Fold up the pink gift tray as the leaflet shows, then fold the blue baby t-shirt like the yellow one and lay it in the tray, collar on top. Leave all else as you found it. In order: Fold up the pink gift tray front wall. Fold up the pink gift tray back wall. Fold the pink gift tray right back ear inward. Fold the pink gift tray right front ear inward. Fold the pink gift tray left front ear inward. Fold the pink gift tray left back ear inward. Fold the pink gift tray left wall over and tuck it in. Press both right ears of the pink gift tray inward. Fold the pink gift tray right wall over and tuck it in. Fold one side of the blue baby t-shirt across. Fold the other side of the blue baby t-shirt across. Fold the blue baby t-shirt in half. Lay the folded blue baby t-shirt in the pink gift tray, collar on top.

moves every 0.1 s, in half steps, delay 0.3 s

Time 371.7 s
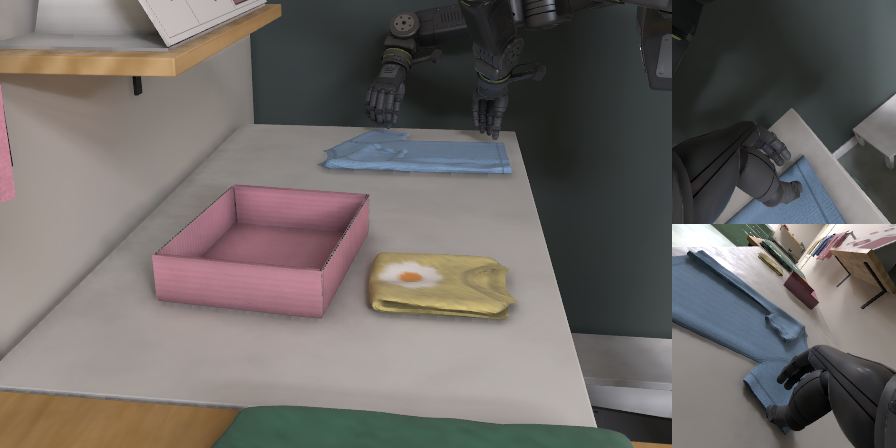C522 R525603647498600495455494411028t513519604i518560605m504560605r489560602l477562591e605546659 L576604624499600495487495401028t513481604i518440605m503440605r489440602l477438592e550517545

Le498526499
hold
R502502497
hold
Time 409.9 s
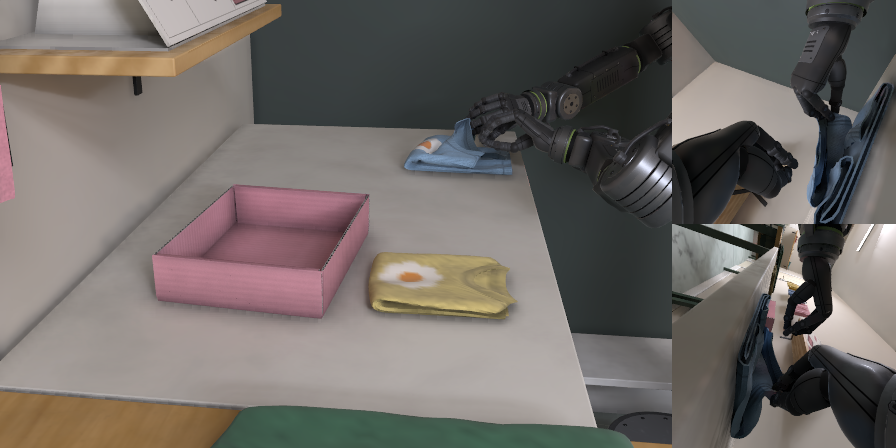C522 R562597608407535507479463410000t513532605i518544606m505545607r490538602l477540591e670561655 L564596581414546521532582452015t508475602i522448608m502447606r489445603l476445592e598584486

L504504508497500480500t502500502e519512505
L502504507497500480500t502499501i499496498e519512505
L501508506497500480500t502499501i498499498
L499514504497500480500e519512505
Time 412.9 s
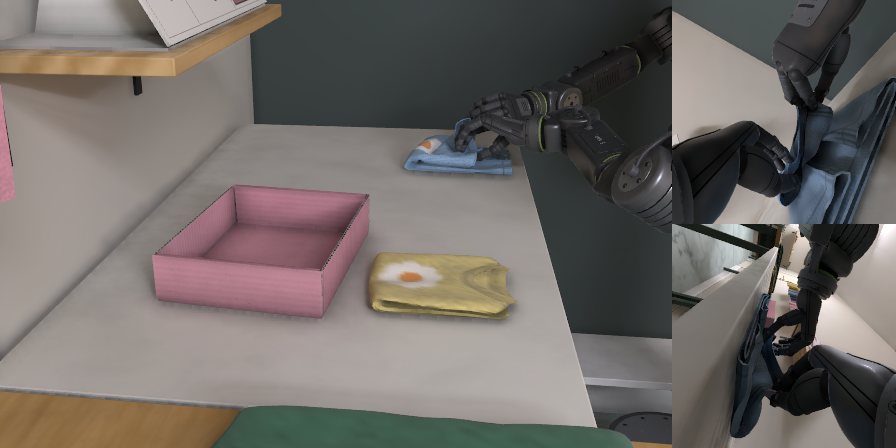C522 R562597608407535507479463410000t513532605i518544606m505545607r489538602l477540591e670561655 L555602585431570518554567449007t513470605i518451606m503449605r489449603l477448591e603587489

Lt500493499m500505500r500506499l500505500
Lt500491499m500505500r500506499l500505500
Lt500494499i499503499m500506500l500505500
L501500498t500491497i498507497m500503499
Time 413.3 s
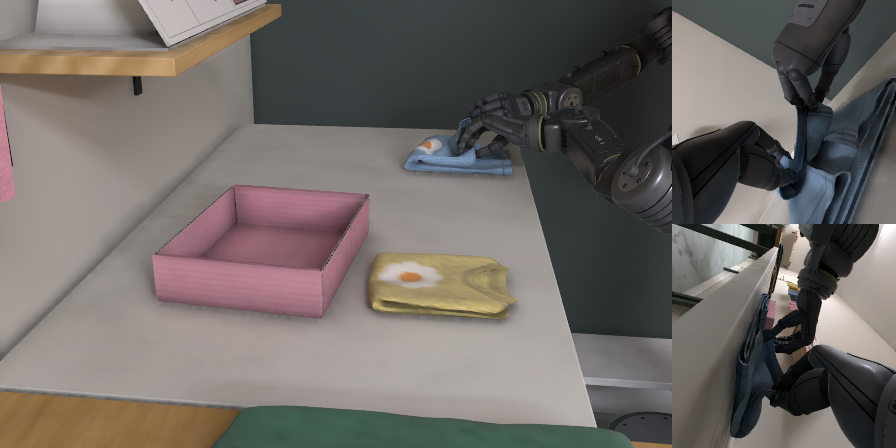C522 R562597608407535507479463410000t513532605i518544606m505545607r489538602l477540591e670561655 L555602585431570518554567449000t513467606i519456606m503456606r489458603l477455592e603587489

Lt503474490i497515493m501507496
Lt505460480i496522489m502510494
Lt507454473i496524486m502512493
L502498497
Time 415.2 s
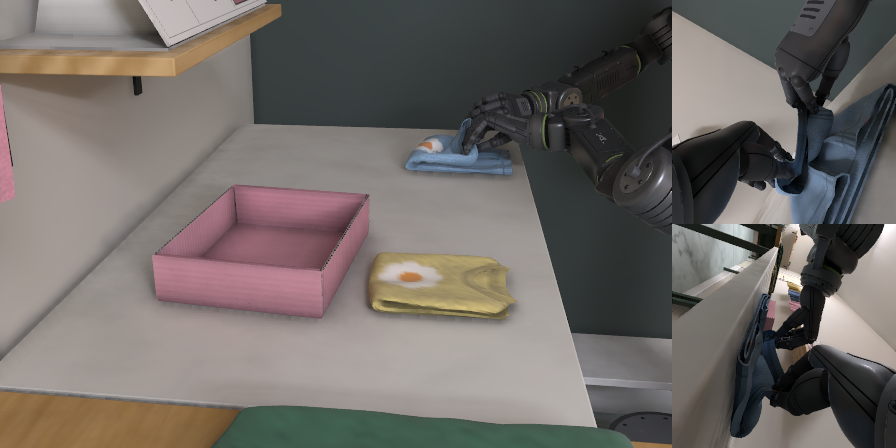C522 R562597608407535507479463410000t513532605i518544606m505545607r489538602l477540591e670561655 L558601585431570518554567449000t511462605i519456606m502459606r489462602l477460592e603587489

L520494493
L522496494e502500497
L522498494
R502498497 L525500494
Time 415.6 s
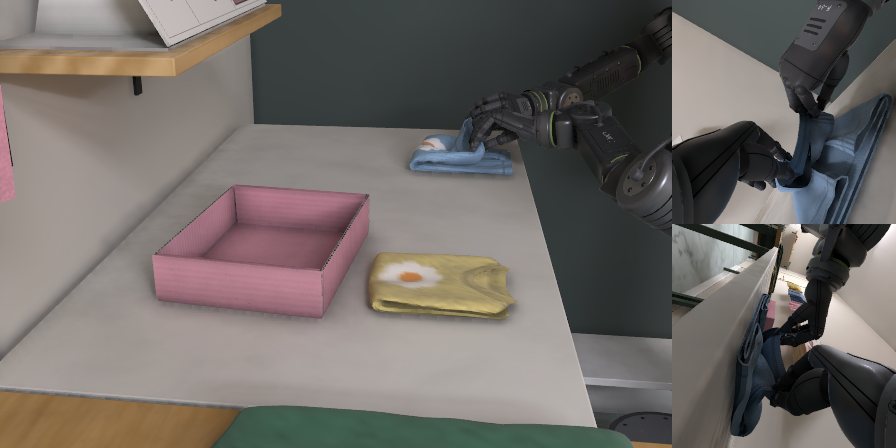C522 R562597608407535507479463410000t513532605i518544606m505545607r489538602l477540591e670561655 L561599584431570518554567449000t511462605i519456606m502459606r489462602l477460592e604588488

L523500493
R502498497 L523500493
L522502494e520512497
L519504495e527516498
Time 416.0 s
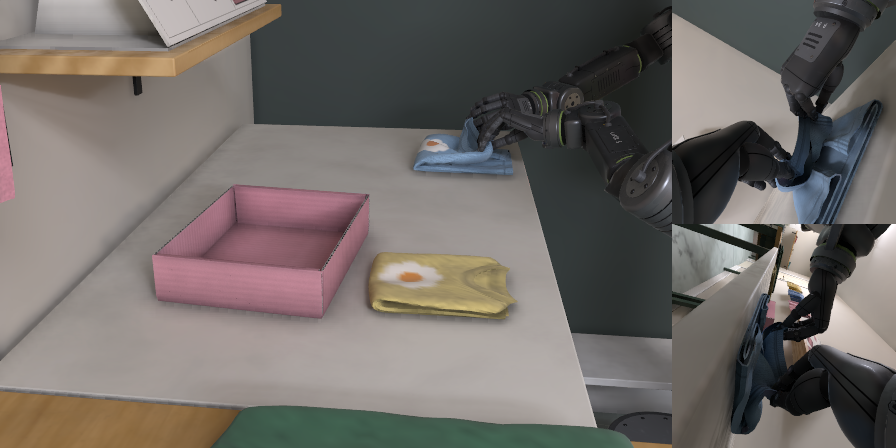C522 R562597608407535507479463410000t513532605i518544606m505545607r489538602l477540591e670561655 L564599584431570518554567449000t511462605i519456606m502459606r489462602l477460592e605589487

R504498498 L519504495e530516497
L516506495
L515506494
L509506494
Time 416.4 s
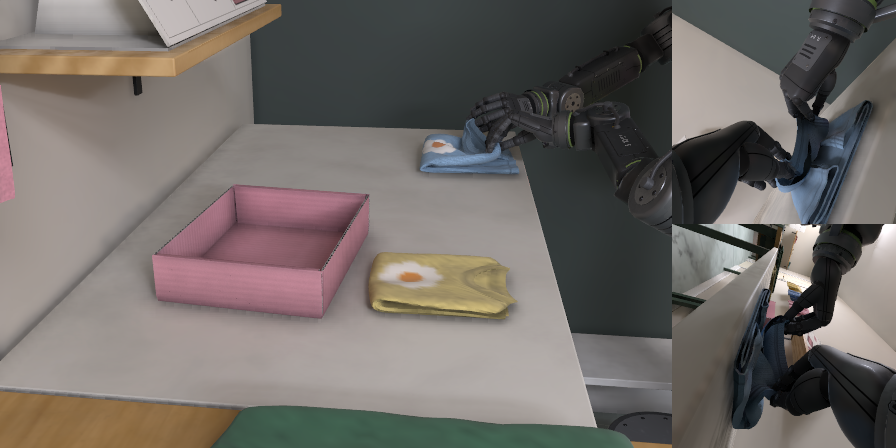C522 R562597608407535507479463410000t513532605i518544606m505545607r489539602l477540591e670561655 L567600583431570518554567449000t511462605i519456606m502459606r489462602l477460592e609591487

hold
hold
hold
L501498498
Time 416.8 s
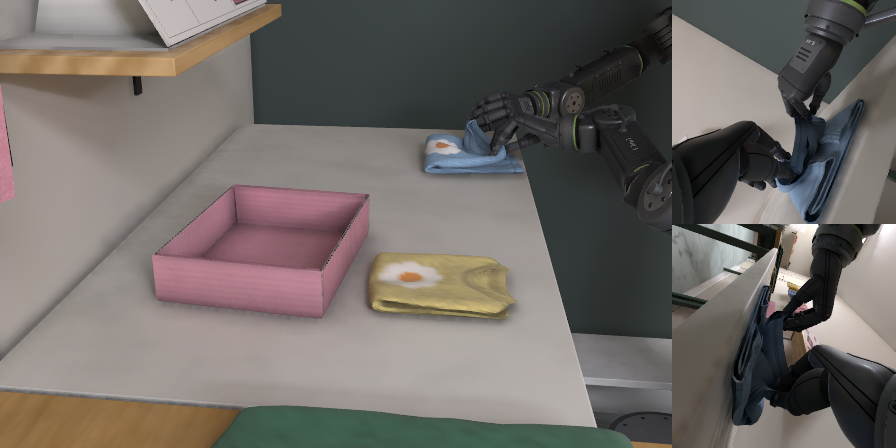C522 R563597608407535507479463410000t513532605i518544606m505545607r489539602l477540591e671561655 L569601583431570518554567449000t511462605i519456606m502458606r489462602l477460592e611592486

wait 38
Lt508461475
hold
hold
hold
R501494498 L500494497
R501490498 L497490498
R501486498 L496484499
R501484498 L496482499
R503482500 L496478499
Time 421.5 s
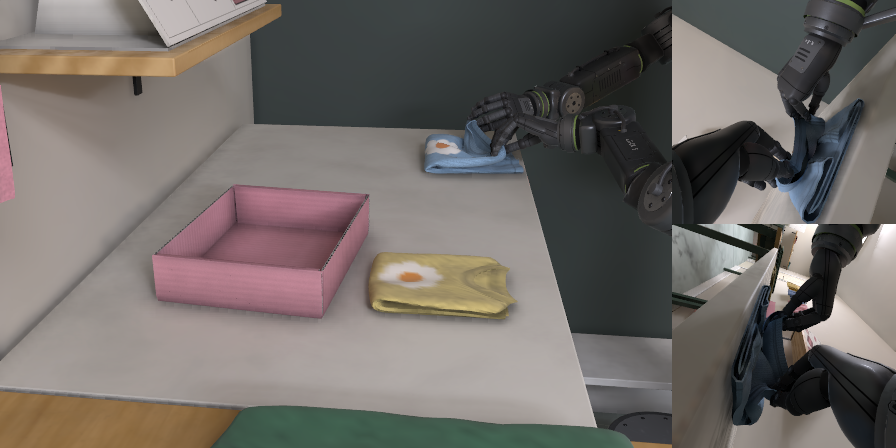C522 R563597608407535507479463410000t513532605i518544606m505545607r489539602l477540591e671561656 L569601583431570518554567449000t511461605i519456606m501458606r489462602l477460592e611591487

R503480500 L497478498
R506480499 L498476499
R506478499 L500476497e505504504
R507478500 L502472497e512506504
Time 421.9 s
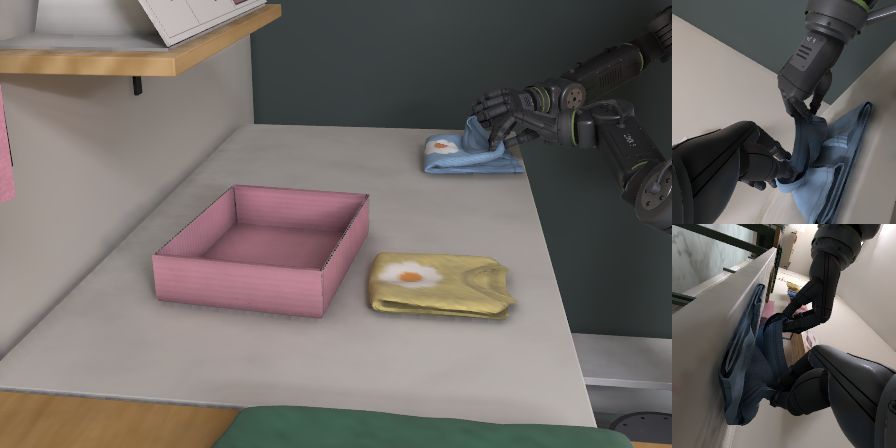C522 R563594608407535507479463410000t513532605i518544606m505545607r489539602l477540591e672560656 L568598583431570518554567449000t511461605i519456606m501458606r489462602l477460592e610591487

R510476500 L505472496e516508505
R510480500 L508472496e512506504
R513488500 L510480497
R513498500 L512490497
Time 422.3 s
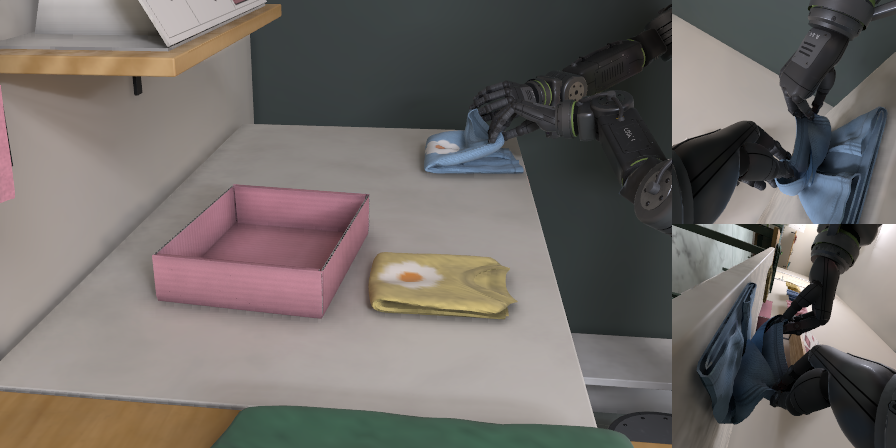C522 R564591609407535507479463410000t513532605i518544606m505545607r489539602l477540591e673559657 L568593583431570518554567449000t511461605i519456606m501458606r489462602l477460592e611592488

R514506498 L515502497
R514512498 L518512493
R514518498 L518518493e526510495
R511520498 L516522495e534512495
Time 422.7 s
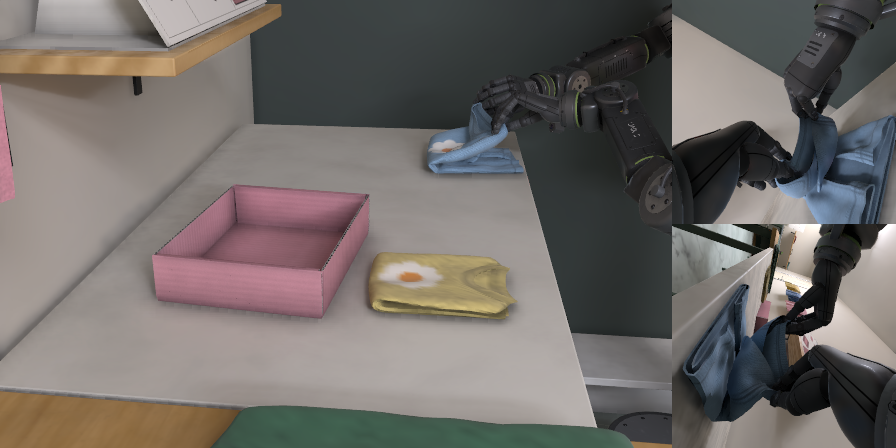C522 R566590609407535507479463410000t513532605i518544606m505545607r489539602l477540591e675558657 L570591583431570518554567449000t511461605i519456606m501458606r489462602l477460592e613593488

R508520499 L514522495e535512497
R506518499 L511522496e525510497
R504518498 L508522496
R504516498 L505520496
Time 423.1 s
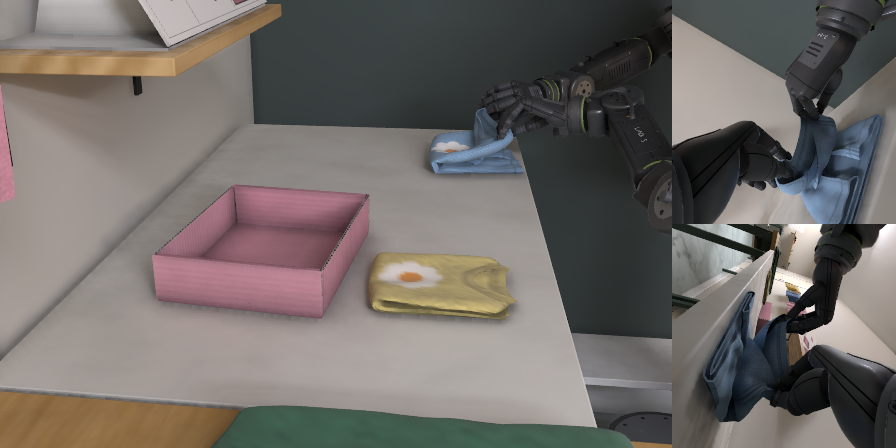C522 R568593609407535507479463410000t513532605i518544606m505545607r489539602l477540591e676558657 L572595582431570518554567449000t511461605i519455606m501458606r489462602l477460592e617594488

R504514498 L505518496
R503514500 L505518496
R501512498 L504516498
L502512497
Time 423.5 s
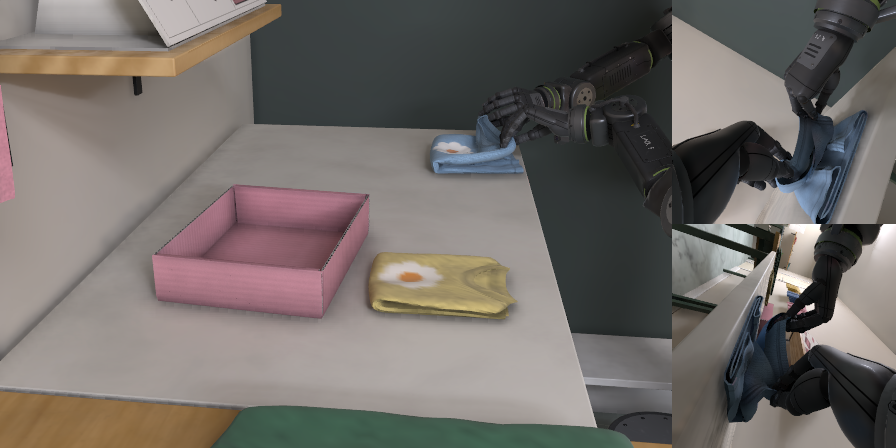C522 R568596609407535507479463410000t513532605i518544606m505545607r489539602l477540591e676559657 L573598582431570518554567450000t511461605i519455606m501458606r489462602l477460592e620595487

hold
R501500498
hold
hold
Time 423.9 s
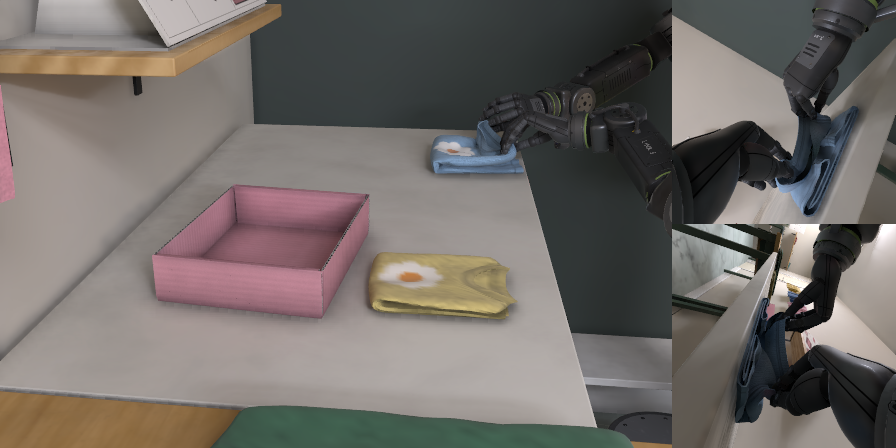C522 R568598609407535507479463410000t513532605i518544606m505545607r489539602l477540591e675560656 L573601582431570518554567449000t511461605i519455606m501458606r489462602l477460592e620595487

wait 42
R503498500t505538477i497476488m499487492l500501501 L502498497t508463476i495525486m503512493
R504498501t502524487i498488494m498495495r499507501l498506502 Lt505477488i497514493m502504496r500494501l498494501
R507500500t500500498i500507500m498509499r499516501l498514501 L504498498t503503498i499497498m501492498r499485502l498487501
R509500502t500486500i500512499m500512499r499520500l499520500 Lt502517500i499488499m501489499r500483500l500482500
R509500502t501483500i502516499m501514499r500517499l501515499 L505498496t502521500i499486499m501487499r500489500l501485500
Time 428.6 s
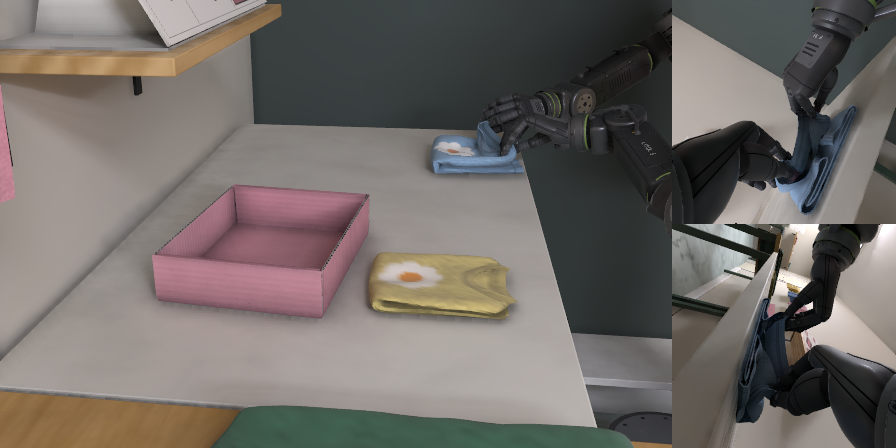C522 R569598609407535507479463410000t513532605i517544606m503546606r489540602l476542592e676560656 L573601582431570518554567449000t511460604i520455606m502456606r489461602l477459592e620595487

R512500501t500484500i501514499m501511499r501510499 L507498498t501521500i498488499m501490500r501492499l501492499
R520500500t500494500i500507500m500505500r501504500l502505499 L514498495t500509500i499495500m501495500l501497499
R530498500i500501500m500501500r501501500 L519498495t500501500i499500500m500499500
R539498502 L526498492t500498501i500502501m500501501
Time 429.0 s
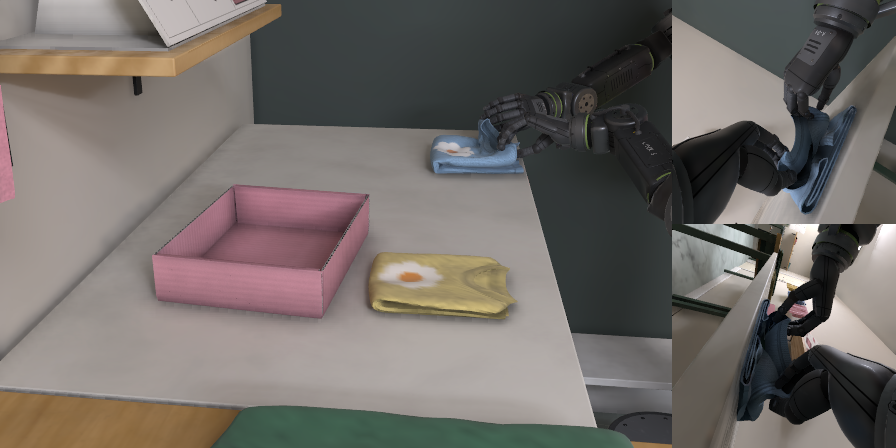C522 R570598610407535507479463410025t513521604i517557605m503559605r488559602l476559592e677559657 L574601582431570518554567449019t513475604i519443605m503444605r489445602l476442593e621596486

R543496503t500501500m500499500 L530498490
R544498506 L530500490
R544498506 L528500489
R540496507499500494500 L523498490498502499500
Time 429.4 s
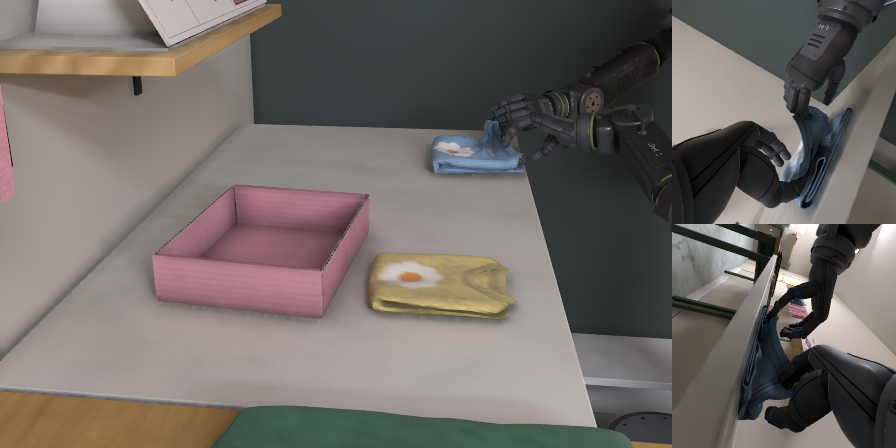C522 R575598610407535507479463410031t513517604i518561605m503562605r490561602l477563592e681557658 L577601582431570518554567449026t513480604i517442605m503442605r489442602l477440592e623596486

R534492508500498487500 L518496489495502496500
R530488510499496482500 L514492488492504494500
R527484511499494479500 L512486487490504493500e508502496
R523482510497494480500 L508482486490504493500e512502497
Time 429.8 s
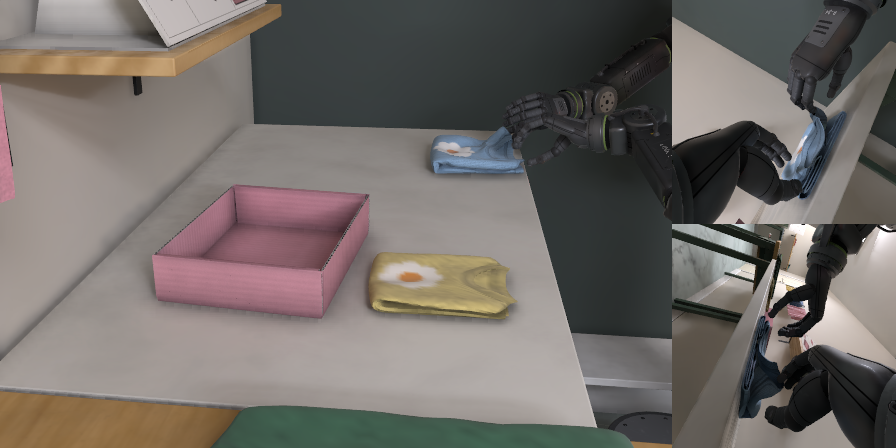C522 R582598612407537507478463410031t513518604i518561605m503561605r490561602l477563592e686553659 L581600580431570518554567449025t513480605i518442606m503442606r489442602l477440592e625597484

R520482507499496482500 L505478486492504494500e516504499
R515482507499496484500 L502478487492502494500
R512484507498498486500 L502480487494502495500
R508488506500498490500 L500484490495502496500
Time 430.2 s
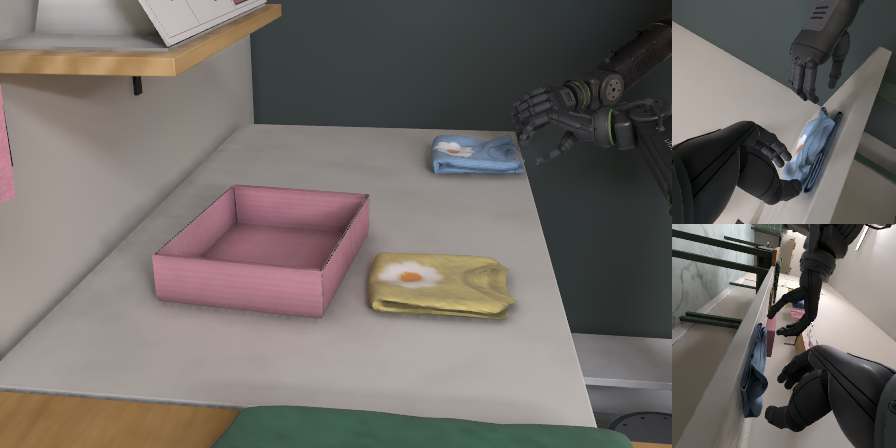C522 R586596614412547504477465409031t513518604i518561605m503561605r490561602l477563592e687545662 L583599578434574516556562444025t513479605i518442606m503442606r489442602l477440592e627597483

hold
hold
hold
hold
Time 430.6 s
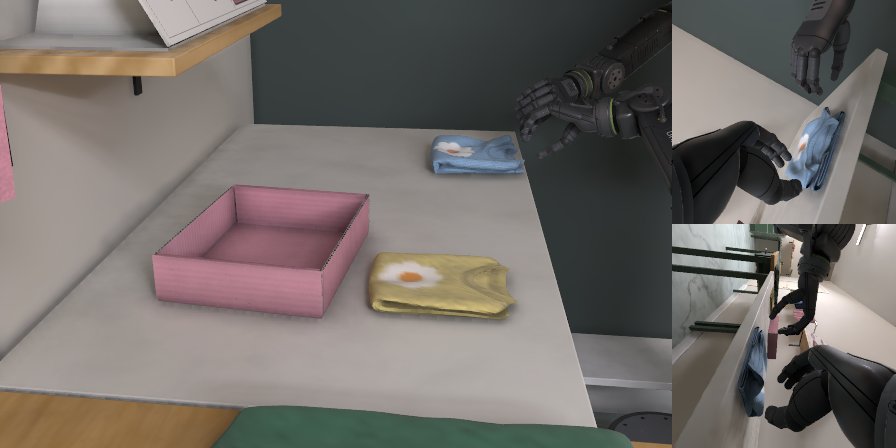C522 R588594615416554503475466409031t513518604i518561605m503561605r490561602l477563592e688540663 L583596577437576514556558441025t513479605i518442606m503442606r489442602l477440592e627597483

R500496497498498493500 L501496496497504498500t500502500i500498500m500498500r500498500l500498500
R497490498497496488500 L499490494495510496500t500503500i500497500m500497500r500497500l500496500e501498496
R495488496496496482500 L495486494493514492500r500497500e499498494
R494484498496496479500 L493484492492516491500e495498494
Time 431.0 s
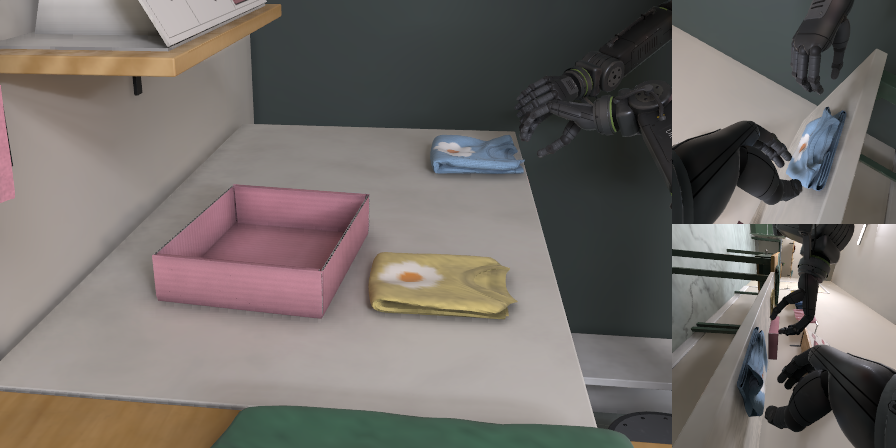C522 R588594615416554503476466409031t513518604i518561605m503561605r490561602l477563592e688540663 L583596576437576514556558441025t513479605i518442606m503442606r489442602l477440592e626597483

R493486500494494478500 L492484494490518490500
R489484502495494476500 L492482494490520490500
R486486502495494474500 L489484494490522490500
R483486502493494472500 L485484496490524487500
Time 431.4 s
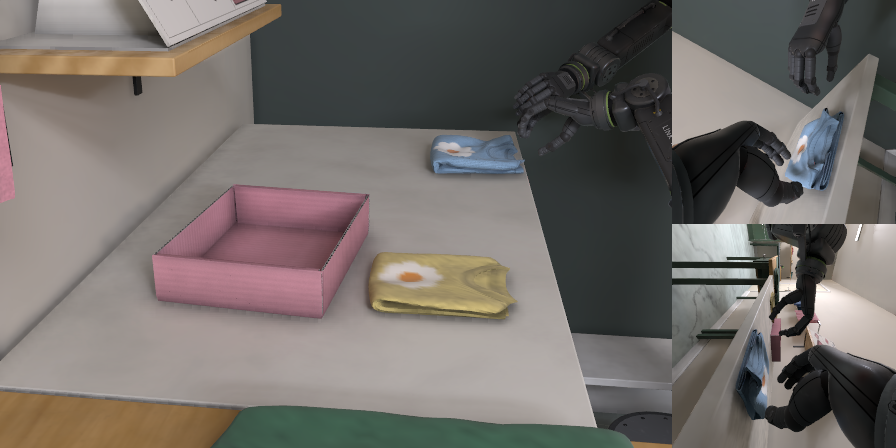C522 R587592615422562499475467409031t513518604i518561605m503561605r490561602l477563592e684535665 L583594576441579515554553434030t513482605i518439606m503439606r489439602l477437592e625597482

R483488502495492471500 L484486495490524487500
R482490504495492471500 L482486497488524486500
R479492504496492469500 L481490498487524488500
R479492504494492468500 L480492500487526488500
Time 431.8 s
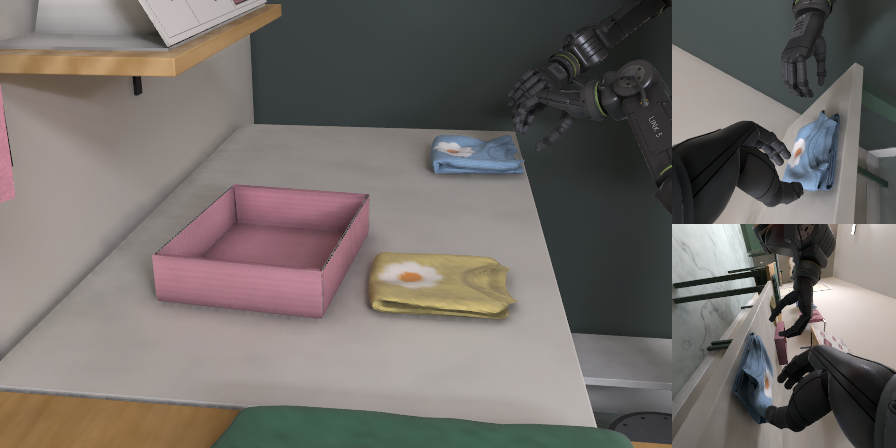C522 R584590615433574493473467409030t513518604i518561605m503561605r490561602l477563592e677528666 L580591575450585517547544423030t513482605i518439606m503439606r489438602l477436592e618594481

R478494503494492468500e438460493 L477494500491526486500
R474496501493494470500e442474491 L476496499493526482500
R471498498493494470500e438482488 L474498501497524480500
R468500496493492470500e435492486 L470502503500522480500
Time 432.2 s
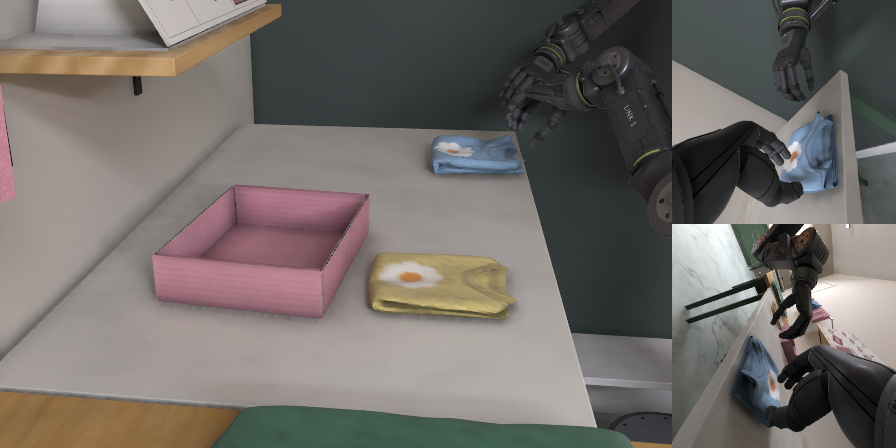C522 R581590616448584487472469409030t513518604i518561605m503561605r490561602l477563592e667519666 L577590576459589518538534414030t513482605i518439606m503439606r489438602l477436592e608590479

R465502493495492471500e431498482 L468504503503522480500
R463506492493492472500e436504482 L466506505503522480500
R463508489493494472500e437512480 L465506506503520480500
R463508489495494474500e439518478 L465506506505520481500
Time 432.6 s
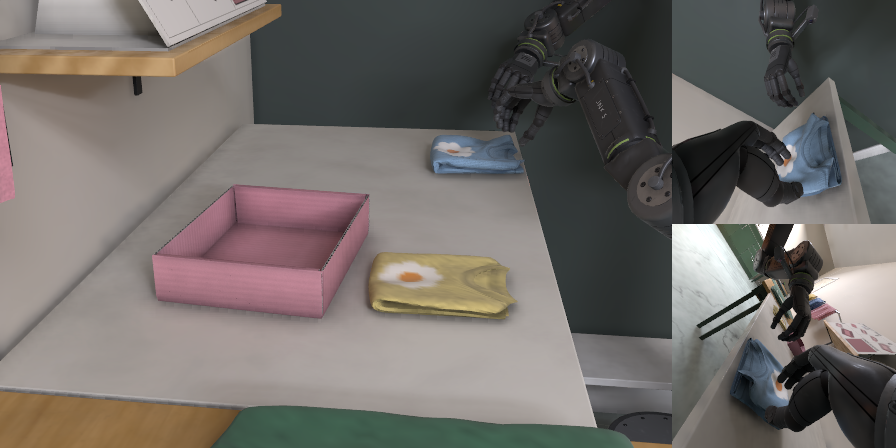C522 R577590616462591482471470409030t513518604i518561605m503561605r490561602l477563592e657517663 L574591576470593521531530410030t513482605i518439606m503439606r489438602l477436592e601585477

R464510491494494475500e437512474 L465510506503518482500
R464510491494494478500e436512472 L467510507502518484500
R467510490495494481500 L468510509502516484500
R470510490496496482500 L472510507502514487500
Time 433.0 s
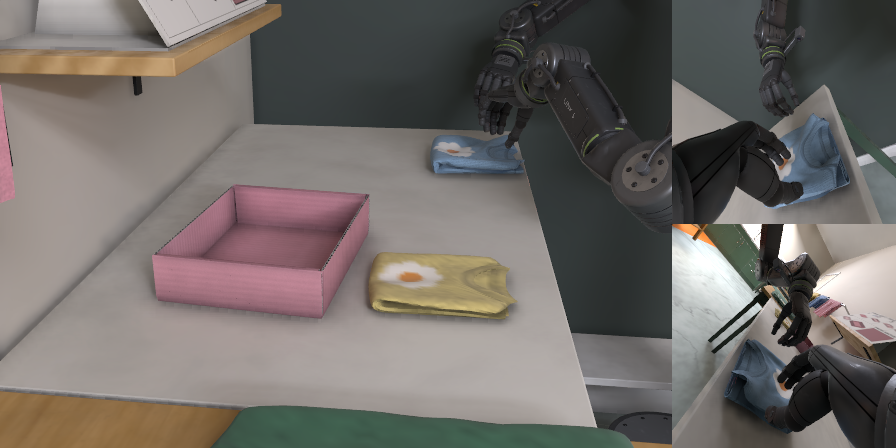C522 R571592614479595477470472409030t513518604i518561605m503561605r490561602l477563592e647519660 L567593578485596525522528407030t513482605i518439606m503439606r489438602l477436592e595580476

R480504493 L482506504
L490502500
hold
hold
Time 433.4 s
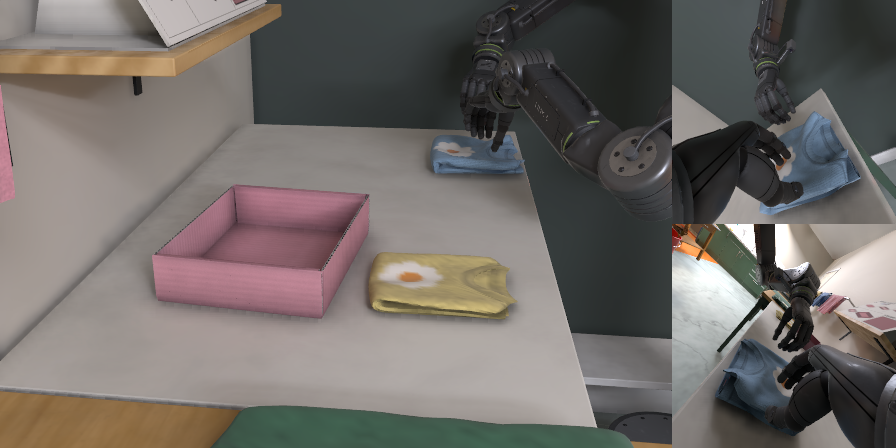C522 R566594613490596474469472409030t513518604i518561605m503561605r490561602l477563592e638521655 L563595580495596527516527405030t513482605i518439606m503439606r489438602l477436592e592577478

hold
hold
R500506497500498500500 L501504498500502500500
R501512496 L501510496500504500500
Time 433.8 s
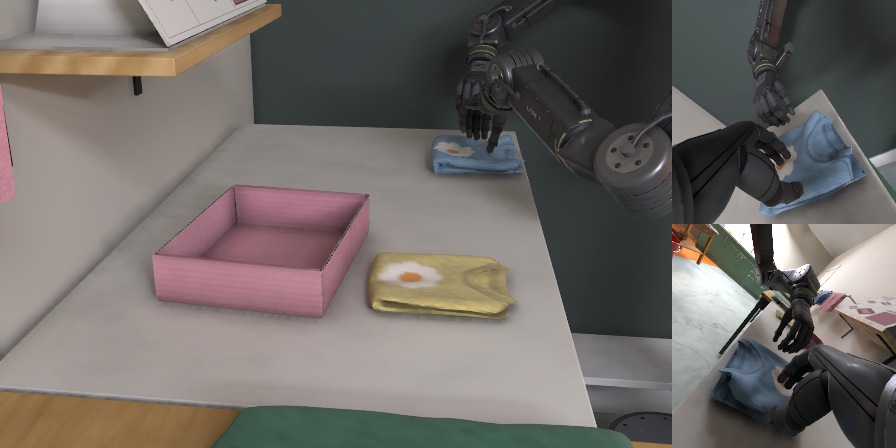C522 R566594613491596474469472409030t513518604i518561605m503561605r490561602l477563592e637521655 L562595580495596527516527405030t513482605i518439606m503439606r489438602l477436592e591577478

R501518496500496500500 L502516494500506500500
R502522497 L500520493500506500500
R502524497500496500500 L500524493500508500500
R502526497500496500500 L500526493500508500500
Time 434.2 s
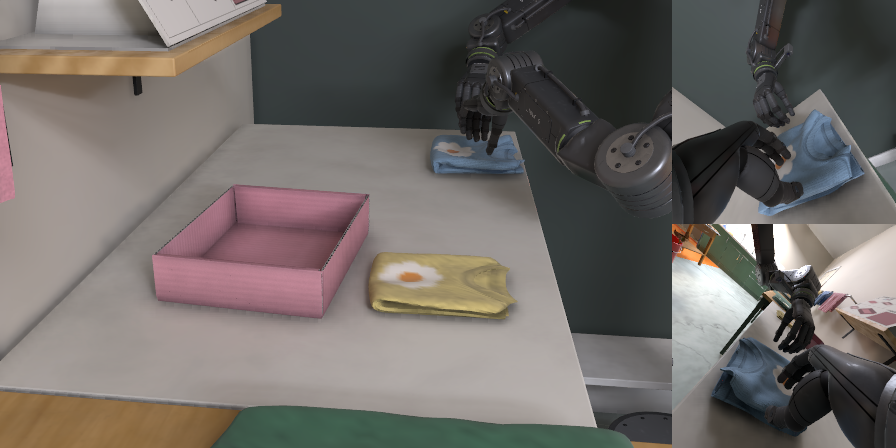C522 R565596613491596474470472409030t513518604i518561605m503561605r490561602l477563592e636522655 L562596579496596527514527405030t513482605i518439606m503439606r489438602l477436592e591577477

R501526496 L501526496
R501526496 L502528497500504500500
R500526493 L503526500
R501524496 L503524500
